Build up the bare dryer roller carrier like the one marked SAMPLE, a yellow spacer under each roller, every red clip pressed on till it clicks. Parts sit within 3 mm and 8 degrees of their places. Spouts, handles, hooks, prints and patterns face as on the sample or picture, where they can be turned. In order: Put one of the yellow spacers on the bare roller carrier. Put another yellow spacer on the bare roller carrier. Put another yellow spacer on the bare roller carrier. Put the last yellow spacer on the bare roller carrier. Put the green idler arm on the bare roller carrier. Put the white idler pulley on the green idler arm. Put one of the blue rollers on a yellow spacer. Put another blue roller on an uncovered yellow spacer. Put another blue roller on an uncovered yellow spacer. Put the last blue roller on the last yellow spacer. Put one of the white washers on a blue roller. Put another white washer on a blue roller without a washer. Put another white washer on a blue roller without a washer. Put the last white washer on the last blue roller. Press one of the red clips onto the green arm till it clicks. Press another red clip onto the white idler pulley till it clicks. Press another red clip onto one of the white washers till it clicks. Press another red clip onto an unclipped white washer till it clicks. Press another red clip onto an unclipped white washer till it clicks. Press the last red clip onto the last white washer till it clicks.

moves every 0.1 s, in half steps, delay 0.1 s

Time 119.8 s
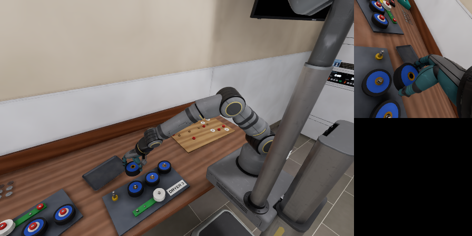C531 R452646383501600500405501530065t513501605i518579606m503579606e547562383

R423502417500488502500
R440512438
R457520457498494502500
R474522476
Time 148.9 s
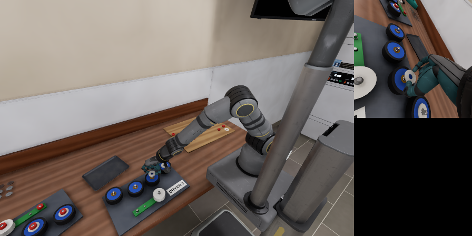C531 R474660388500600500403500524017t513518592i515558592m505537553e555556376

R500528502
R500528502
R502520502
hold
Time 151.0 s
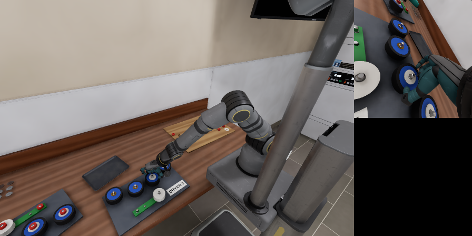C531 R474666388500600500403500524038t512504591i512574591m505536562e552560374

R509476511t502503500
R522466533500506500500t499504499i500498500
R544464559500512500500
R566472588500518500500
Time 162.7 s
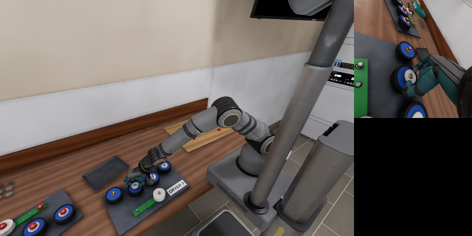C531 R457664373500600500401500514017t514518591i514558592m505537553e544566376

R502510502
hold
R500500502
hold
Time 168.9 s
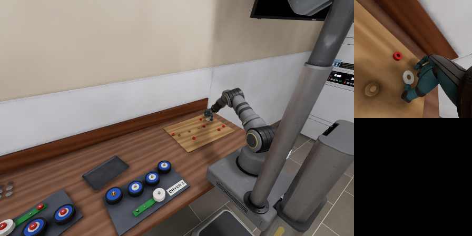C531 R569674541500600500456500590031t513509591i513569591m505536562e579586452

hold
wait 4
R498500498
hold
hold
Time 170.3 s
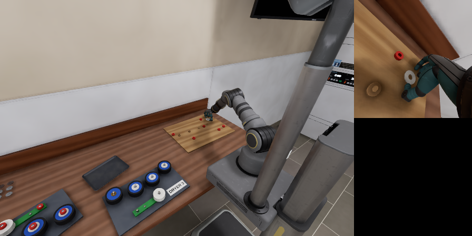C531 R569675541500600500456500590027t513512591i513566592m505536562e579586452

Ri501495500
Ri501495500
Rt500502500i500495500
R500498500i500495500
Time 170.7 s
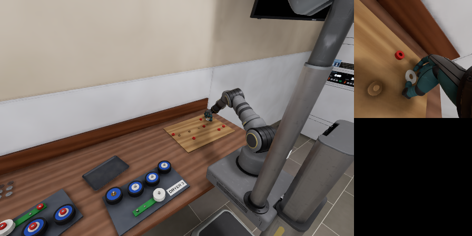C531 R569675541500600500456500590020t514516591i514561592m505536562e579587452

Rt500502500i500495500
Rt500499500i500499500
Rt500503499i501497498m500500499
R500498500t500504498i501496497m500500497e508498502
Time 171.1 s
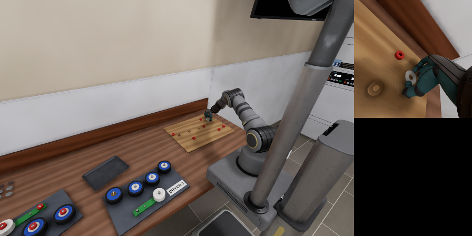C531 R569675541500600500456500590018t514516591i514558592m505536562e579586452

R500492500t500505498i501495498
R500482500t500507498i501492498m500500497
R498476496t500506498m500500497
R496474492i501491497
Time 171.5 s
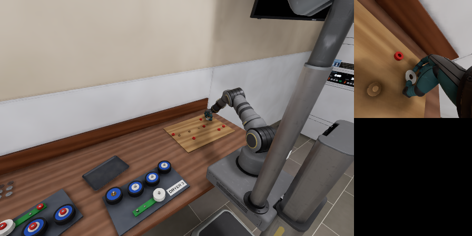C531 R569673541500600500456500590017t514518591i514559592m505537559e580586452

R487472483500498500500m500500497
R476466469
R457466445500494500500
R439468422500492500500m500500498
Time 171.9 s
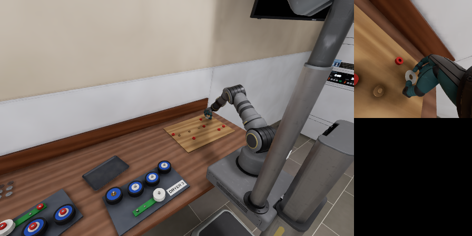C531 R566669538500600500455500589017t514518591i514559592m505537556e578581450

R426474402500488500500
R417482393498486500500
R413488387498484500500m500501498e503436452
R413490385498482500500
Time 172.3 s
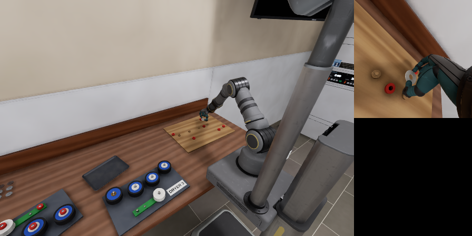C531 R554664522500600501450500586017t514518591i514559592m505537554e576568442

R413490385498480500500
R413490385498480500500
R411490385500478500500
R411490385500478500500
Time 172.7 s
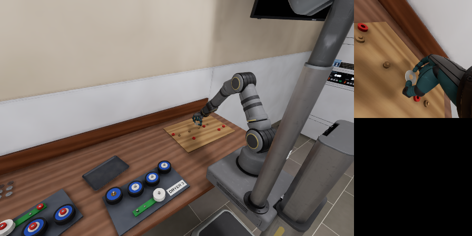C531 R539663502500600500440500580018t514518591i514559592m505538553e578559434

R413492385500476500500
R413492385500476500500
R413492387498476500500
R413490387498476500500
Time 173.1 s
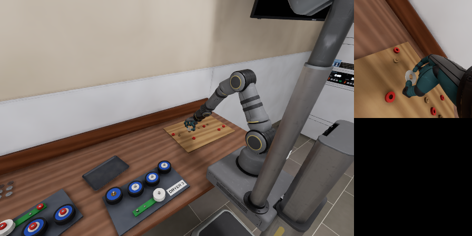C531 R524661483500600501430500571018t514518591i514559592m505538553e573554425

R413490387498476502500
R413490385500476500500
R413490387500476500500
R413490387500474500500
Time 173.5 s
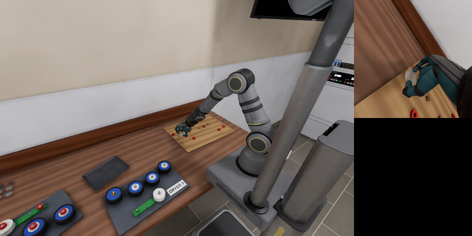C531 R510659463500600500421500561018t514518591i514559592m505538553e567551415

R413490387498474502500
R413488387498474502500
R411488387500474500500
R411488387500474500500
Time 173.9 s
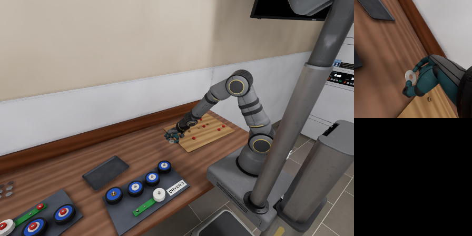C531 R495657444500600500412500548018t514518591i514559592m505538553e563551407

R413490387500476500500
R413490387498476500500
R413490387498476500500t500505498i501492497
R413488387500476502500t500503499i501494498
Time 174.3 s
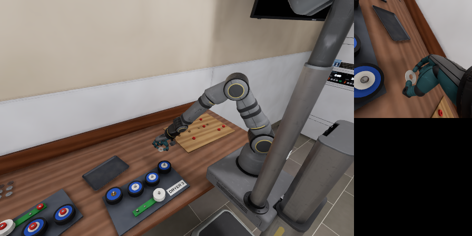C531 R480656424501600500406501535018t514518591i514559592m505538553e558552401

R413488387500476502500t500502499m500500501
R413488387500478502500i501495498m500500502
R413488389500480500500m500499503e459536492
R413488389500480500500
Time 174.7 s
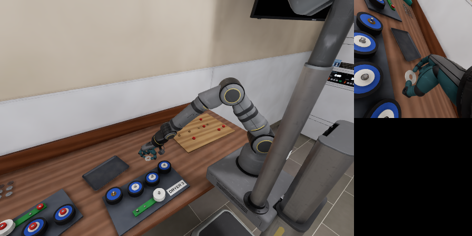C531 R465654405500600500403500522018t514518591i514558592m505538554e553556398

R411488389498480502500
R413488387498482502500i501494498
R413490387498484502500t500503498i501494497
R415492389500486500500t500504498i501493497m500501499
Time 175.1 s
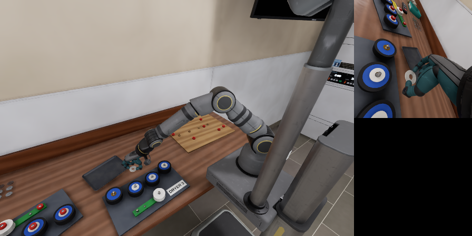C531 R451652385500600500401500511017t514518591i514558592m505537556e545564396

R422502399500486502500m500501498
R433514414500488502500t499505498i501492497
R452528439m500500498
R470534462t500506498
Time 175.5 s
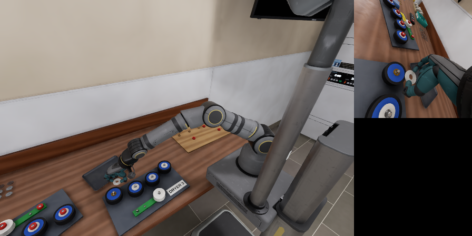C531 R438653369501600500400501504018t514518591i514558592m505538554e536576390

R485534483
R494528494t500504498i501493497
R498518500t500502499i501495498m500500501
Rm500500502
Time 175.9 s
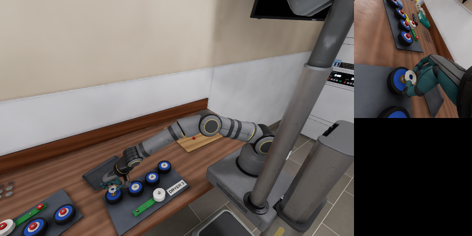C531 R435659365500600500400500503018t514518591i514558592m505537553e533585387

hold
Rm500500502
hold
R502498502
R502500500
R504502498
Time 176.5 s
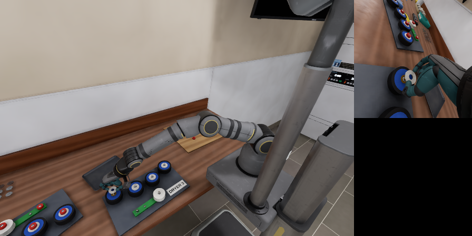C531 R435660365500600500400500503018t514517591i514558592m505537556e532585387

R504510498
R504518500
R502524502
R502526502
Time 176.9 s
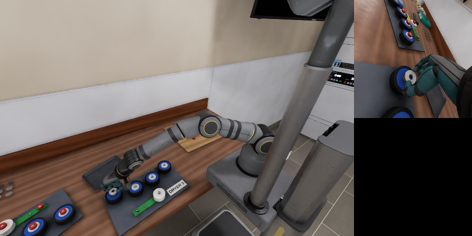C531 R435662364500600500400500503018t514517591i514558592m505537556e532586386

R500522502
hold
hold
hold
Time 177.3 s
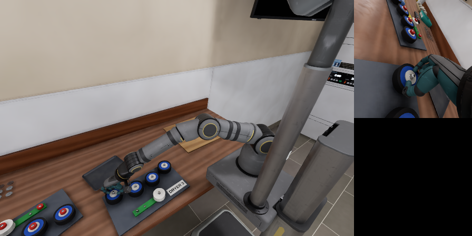C531 R435665364500600500400500503018t514517591i514558592m505537556e532588386

hold
hold
R502500502
hold
R502500504
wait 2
R502500502t499503498
Ri501494498
Rt499503499i501495499
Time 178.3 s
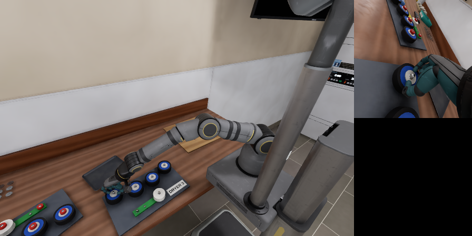C531 R435665364500600500400500503018t514518591i514559592m505537556e532588386

Rt500501500i500498500
Rt500499500i500501500
Rt500498500
Rt500497500i500503500
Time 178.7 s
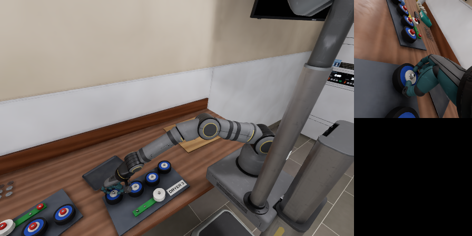C531 R435666364500600500400500503018t514517591i514559592m505537556e532588386

Rt500497500
Rt498494500i499508500m500500501
Rm500499504
R500498502t498497499i499507499m500500505
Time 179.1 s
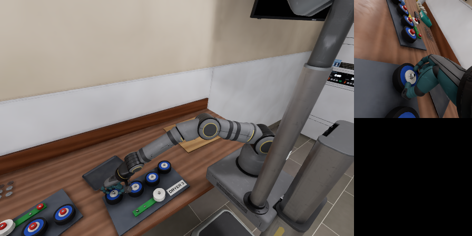C531 R435666364500600500400500503025t513513591i514563592m505537556e532588386

Ri499504499m500500505
Rt500500499m500500503
Rt501502500i500498500
R502496502t501506499i501493499m500500499
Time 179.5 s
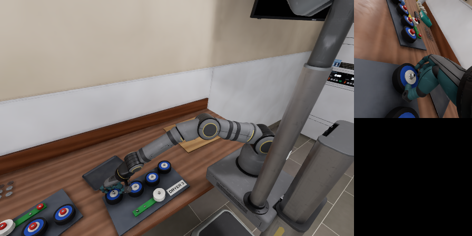C531 R435666365500600500400500503029t512511590i513569591m505537562e532588386

Rt501502500i500499500m500500501
R502492502t501504500i501497500m500500499
R505482510t500498501i499501501m500500501
R511468521
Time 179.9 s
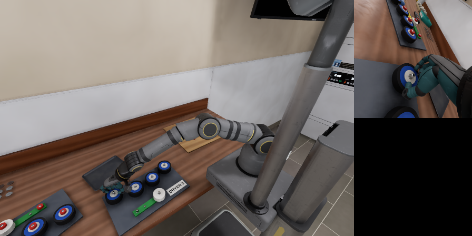C531 R435665365500600500400500503023t513515590i514565591m505537561e532587386

R527462550500504500500t500498500i500501500
R543466580500508500500i500501500
R559478607500514498500
R565490620500518498500
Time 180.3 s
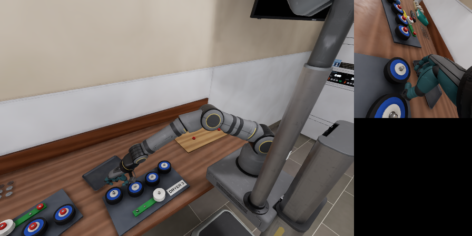C531 R440660373499600500400499506026t513513591i513565591m505537562e534579390

R568498626500520498500
R568502630500522500500
R568504630500524500500
R570504630500526500500
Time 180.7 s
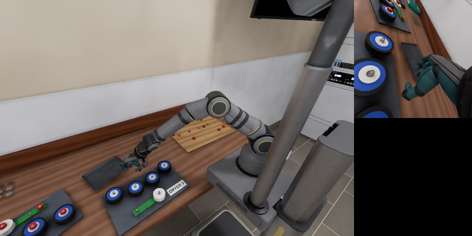C531 R451659394500600500401500517026t513513591i513566591m505537562e541568396

R570504628500526498500
R570504628500526498500
R568506628500526498500
R568506628500528500500
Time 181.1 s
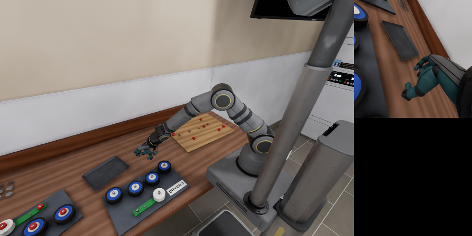C531 R462660416500600500405500532026t513513591i513566591m505537562e546563400

R568504626500528500500
R570504628500528500500
R570504628500528500500
R568504628500526500500
